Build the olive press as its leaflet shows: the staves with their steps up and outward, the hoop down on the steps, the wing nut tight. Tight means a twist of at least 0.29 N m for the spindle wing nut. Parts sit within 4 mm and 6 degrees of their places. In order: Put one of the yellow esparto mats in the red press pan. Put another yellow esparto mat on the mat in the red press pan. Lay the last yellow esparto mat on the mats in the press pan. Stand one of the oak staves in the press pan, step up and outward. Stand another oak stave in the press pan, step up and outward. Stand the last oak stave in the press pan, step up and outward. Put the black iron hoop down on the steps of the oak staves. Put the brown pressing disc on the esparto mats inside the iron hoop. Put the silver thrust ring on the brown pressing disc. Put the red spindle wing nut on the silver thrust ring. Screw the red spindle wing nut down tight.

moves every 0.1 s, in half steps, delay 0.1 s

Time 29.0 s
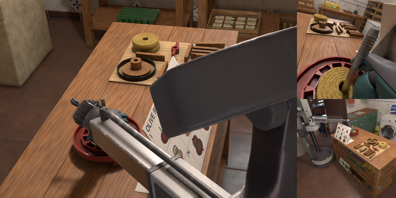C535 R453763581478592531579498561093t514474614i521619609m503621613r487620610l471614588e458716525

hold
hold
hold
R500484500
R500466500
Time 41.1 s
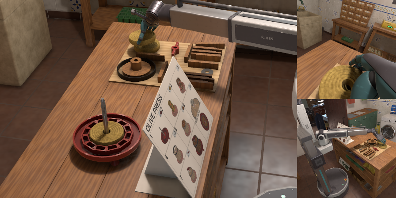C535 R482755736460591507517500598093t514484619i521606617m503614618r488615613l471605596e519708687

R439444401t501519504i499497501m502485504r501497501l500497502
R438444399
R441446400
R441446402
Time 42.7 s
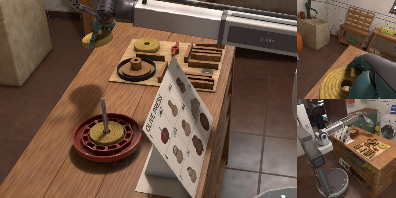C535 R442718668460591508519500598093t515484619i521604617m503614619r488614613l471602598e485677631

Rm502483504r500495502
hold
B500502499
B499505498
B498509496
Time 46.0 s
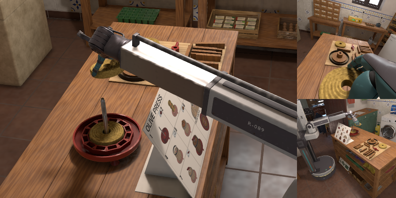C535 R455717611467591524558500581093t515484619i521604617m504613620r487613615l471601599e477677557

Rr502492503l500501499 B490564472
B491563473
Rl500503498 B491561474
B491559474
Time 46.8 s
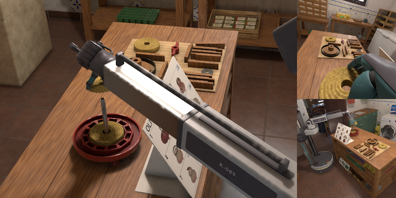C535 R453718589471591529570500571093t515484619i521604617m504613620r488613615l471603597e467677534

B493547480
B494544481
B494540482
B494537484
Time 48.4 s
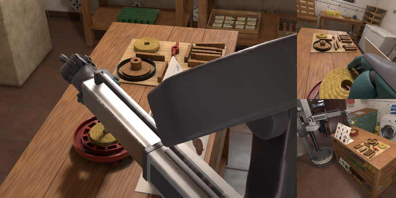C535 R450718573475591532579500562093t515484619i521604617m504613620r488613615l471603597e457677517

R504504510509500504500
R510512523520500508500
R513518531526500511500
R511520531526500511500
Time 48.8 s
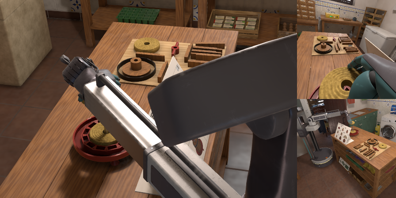C535 R451719577471587540579497562093t515484619i521604617m504613620r488613615l471603597e460682516

R507524520519500508500
R503532508t495517503i500500501m500482503r501491503
R501534503
R502538501
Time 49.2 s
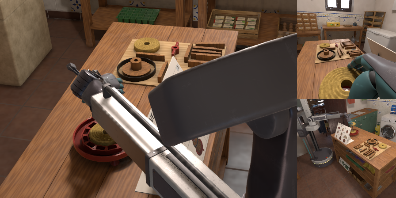C535 R452725581468581549579494561093t515484619i521604618m504613620r488613615l471603597e462691516

R502552501i500500499r501493503
R502564501
R500576500
R500582500
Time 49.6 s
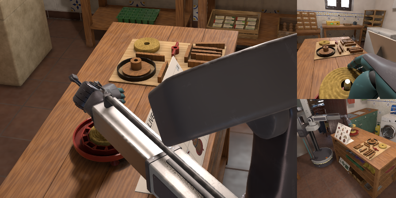C535 R452737581468581549579494561093t514484619i521605617m503613620r487613615l471603597e462702516

R500580500r502491503
R500572500
R501554498500500500500
R502536501m501483503r502493503
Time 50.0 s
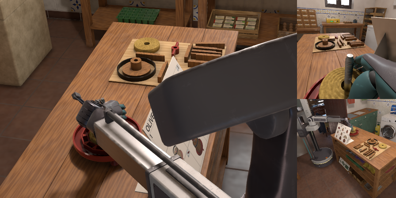C535 R452753581468581549579494561093t514483619i521604617m503613620r487612615l471603597e462715516

R502524501
R502518501
Rt497518503r501491503
R500502500
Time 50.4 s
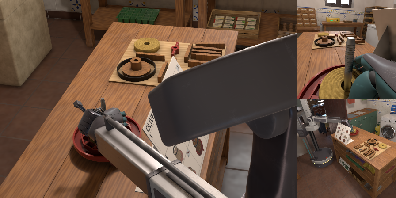C535 R452758581468581550579494561093t514483619i521604617m504613620r487613615l471603597e462719516

hold
Rr502493503
Rt498514503m501487503r501495502
Rt499504501m500496501r500498501
Rt500499500m500500499r500499500
Rt499499499i500501499m500500499r500500499l500501499
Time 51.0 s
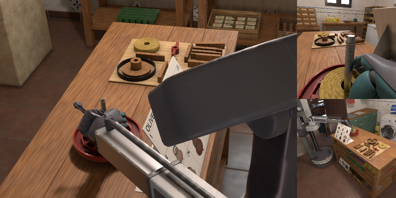C535 R452758581468581550579494561093t515483619i521605617m504614619r487613614l471603597e462719516

Rt498499499i500502499m500500499r500500499l500502499
Rt501499499m500501500r500501499l500502499
Rt505497498i500504498m500503498r500503498l500503498
Rt501493497i500509495m500507494r501508495l500507495
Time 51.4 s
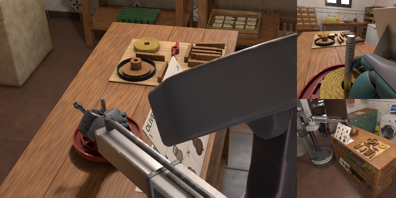C535 R452758581468581550579494561093t515481617i521606616m503616618r486615613l471605596e462719516

Rt497491496i500512493m500507494r501510493l500509493
Rt497494496i500510494r501507495l500508493
Rr500503498l499506495
Rt502499499m501500500r500500501
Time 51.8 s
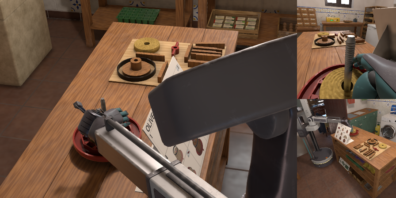C535 R452758581468581550579494561093t512473614i522619609m503623612r487624606l471615588e462719516

Rr500498502
hold
hold
R502486501i500501500
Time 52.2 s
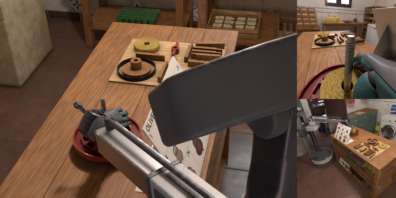C535 R452758581468581550579494561093t514472613i522620608m504622612r488623608l470617586e462719516

R502468501
R499448502
R499430502
R500414500
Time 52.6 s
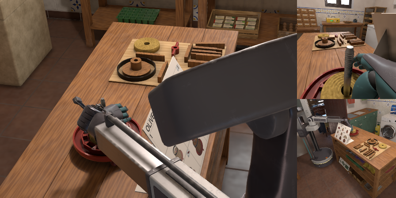C535 R452750581468581549579494561093t515472613i522621608m504622612r488622608l470617586e462710516

R502402501
R501406503
R501418503
R499440502
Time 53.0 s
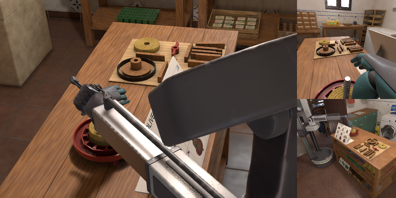C535 R452731580468581549579494561093t515472613i522621608m504622612r488622608l470617586e462693516

R499460502
R499480502
hold
hold
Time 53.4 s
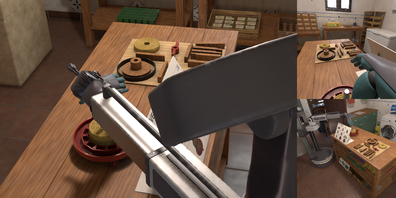C535 R452723580468581549579494561093t515472613i522621608m504622612r488622608l470617586e462688516

hold
B500498501
B501494502
B502488504
B503483507
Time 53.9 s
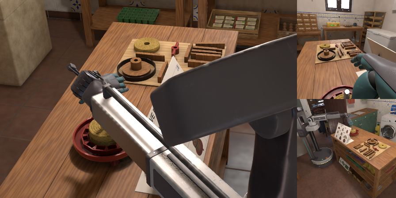C535 R452723581468581549578494562093t515472613i522621608m504622612r488622608l470617586e463689517

B504479509
B505475510
B505470512
B506465514
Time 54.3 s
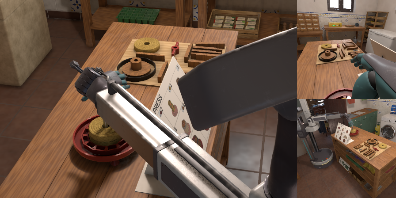C535 R453723586466581548576494564093t515472613i522621608m504622612r488622608l470617586e466689522

B507461516
B508457517
B509453518
B510449520
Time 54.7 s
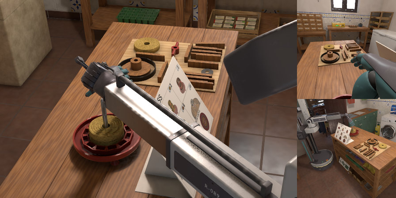C535 R456723594464581547573494568093t515472613i522621608m504622612r488622608l470617586e472689530

B510445522
B511442523
B512439524
B512436526
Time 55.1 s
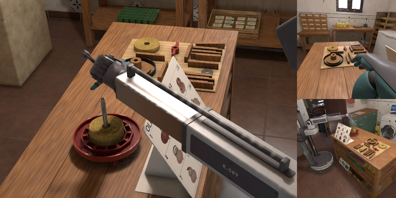C535 R458723605461581544568494573093t515472613i522621608m504622612r488622608l470617586e478689542

B512434527
B513432527
B514430528
B514428529
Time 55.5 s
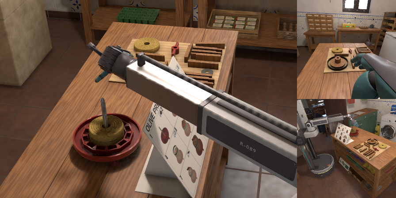C535 R460723617457581541562494578093t515472613i522621608m504622612r488622608l470617586e485689557

B514426529
B515425529
B515425530
B515425531
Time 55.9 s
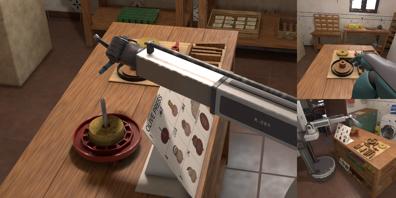C535 R461723632454581537555494583093t515472613i522621608m504622612r488622608l470617586e491689574

B515425530
B515425530
B514425530
B514426530
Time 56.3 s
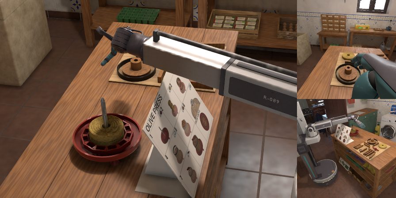C535 R460723646451581533548494588093t515472613i522621608m504622612r488622608l470617586e495689591

B514427529
B514429528
B514430528
B513432527
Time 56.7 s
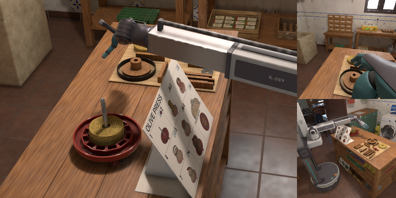C535 R458723660448581528540494591093t515472613i522621608m504622612r488622608l470617586e498689608

B512435526
B512438525
B512440524
B511443522
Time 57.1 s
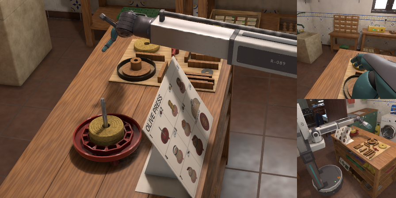C535 R456723672446581524533494594093t515472613i522621608m504622612r488622608l470617586e500689623

B510447521
B509451520
B508455518
B508458517
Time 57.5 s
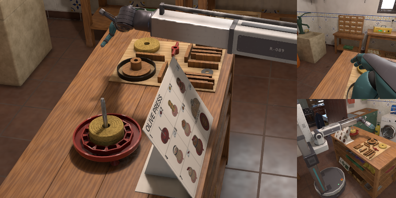C535 R453723681445581521527494596093t515472613i522621608m504622612r488622608l470617586e500689635

B507462515
B506467513
B505472511
B504476510
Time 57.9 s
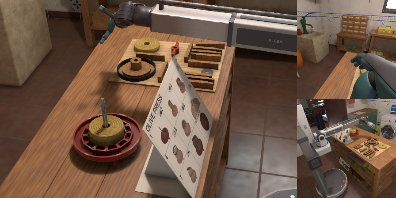C535 R451723687444581519524494597093t515472613i522621608m504622612r488622608l470617586e500689643

B503481508
B503486506
B502490504
hold
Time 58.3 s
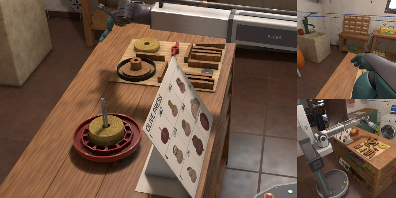C535 R450723690444581518522494597093t515472613i522621608m504622612r488622608l470617586e499689646

hold
hold
hold
hold
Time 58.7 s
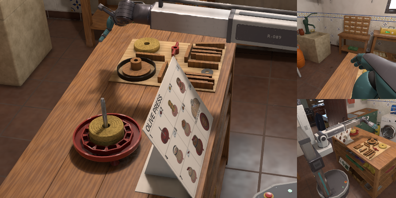C535 R450723689444581518522494597093t515472613i522621608m504622612r488622608l470617586e499689646

R508508514
R518520529499498498500t500498497i500503497m500503497r500504497l499503497
R530532547498494496500t500495495i500506495m500506495r500506495l499504495
R540542562497488495500t500495495m500505495l499504495
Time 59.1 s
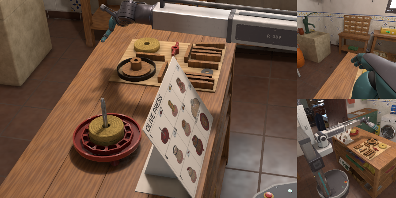C535 R454727695445582516520494598093t515469610i522624605m504625610r487626606l470619583e503691652

R551552577496484493500
R556560588495480491500
R559564593497478490500
R560564595497476490500
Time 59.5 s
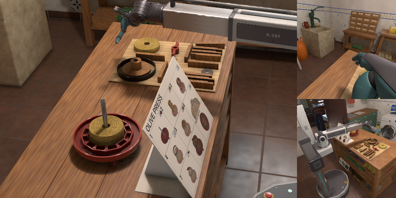C535 R465740712448585506505496600093t515466607i522627603m504628607r487628603l469621581e515700670

R560564595496478488500
R559562593496478488500
R558564591498478488500
R557560589499480489500
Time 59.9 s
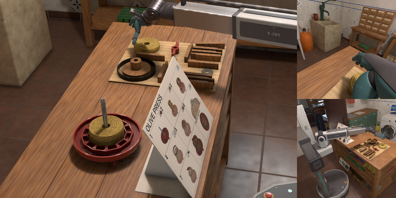C535 R478754732455589496488499599093t515466607i522627603m504628607r487628603l469621581e527709692

R551554577500484491500
R541544564499488494500
R529532546
R521520530
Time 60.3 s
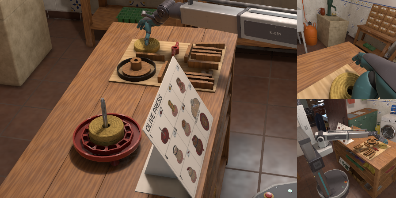C535 R487763745460591491478501598093t515466607i522627603m504628607r487628603l469621581e535717707

R509510513502500499500
hold
hold
hold
hold
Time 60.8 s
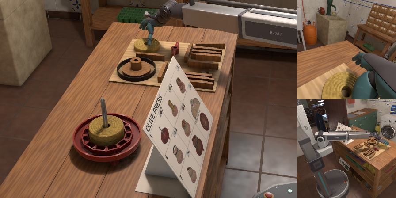C535 R488765747460591491478500598093t515466607i522627603m504628607r487628603l469621581e536718708

hold
R499498498
hold
R499500498
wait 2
R500512500
